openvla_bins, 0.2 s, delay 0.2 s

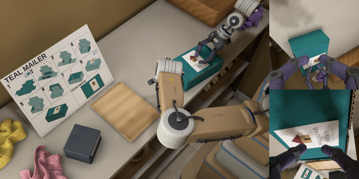R 299 -147 1390, -52 61 60, 31 79 -53, 25, tips 0 -21 146, 0 20 147. L 150 -69 1244, 19 -3 98, -53 -85 8, 16, tips 0 17 146, 0 -16 146. Base. Camera 1150, 1 -58 -81

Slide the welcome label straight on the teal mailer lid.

129 134 134 128 128 128 49 128 128 128 128 128 128 128 128 128 128 128 128 33 128 128 128 128 128 128 128 128 128
